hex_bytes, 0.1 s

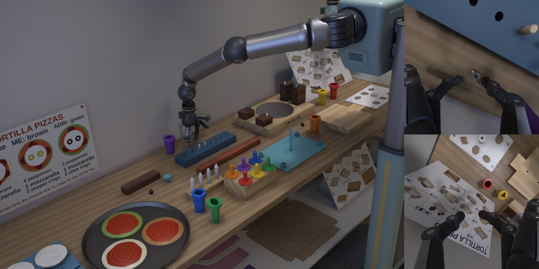R 605 626 2171, 0 100 0, -15 0 -99, 25, tips 0 -22 144, 23 101 131, 0 21 146, -23 98 133. L -111 925 1703, 3 100 7, -44 7 -89, 36, tips 0 28 145, 23 -101 131, 0 -26 147, -23 -102 129. Base. Camera 949, -4 47 88, 100 8 0

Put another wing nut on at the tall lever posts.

800800800800800800CB38008008008008008008008008008008008007FE828802800800800B6C800800800800800800800800800800800800800800800
